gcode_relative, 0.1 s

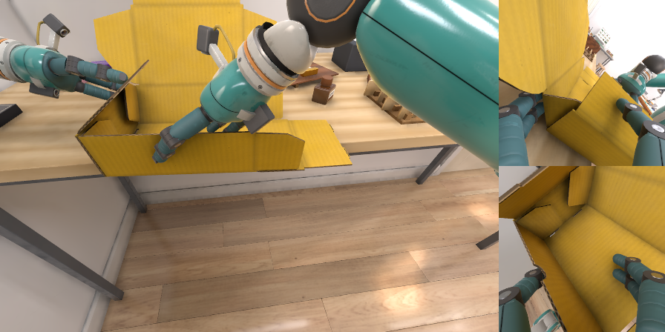R 445 39 837, 29 60 -75, 73 -65 -23, 92, tips 0 -56 145, 12 53 147, -12 53 145. L 557 147 877, -6 -95 -29, -78 -14 61, 102, tips 0 60 146, 12 -59 147, -12 -59 146. Base. Head -8 44. Camera 188 -11 1023, 71 -10 -69, -13 -99 0

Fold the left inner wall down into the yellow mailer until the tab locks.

T1 G91 G1 X0.0 Y0.0 Z0.0 A0.0 B0.0 C0.0 S91.4
T2 G91 G1 X-6.4 Y0.1 Z0.5 A0.4 B-1.1 C0.3 S101.7
